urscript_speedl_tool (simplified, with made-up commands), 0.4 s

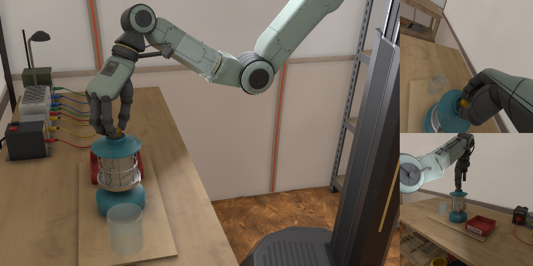R -192 456 897, 0 100 1, -54 1 -84, 20, tips 19 36 148, 31 75 150, 8 75 149, -13 50 69. Base. Camera 698, 1 46 89, 100 -2 0

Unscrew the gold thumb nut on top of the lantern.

speedl(in_tool([0.000, 0.000, 0.000, 0.00, 0.00, -1.55]), a=5)
rq_move(244)
set_thumb([0.000, 0.000, 0.000])
set_index([0.000, 0.000, 0.000])
set_middle([0.000, 0.000, 0.000])
set_ring([0.000, 0.006, -0.003])
set_base([0.000, 0.000, 0.000])
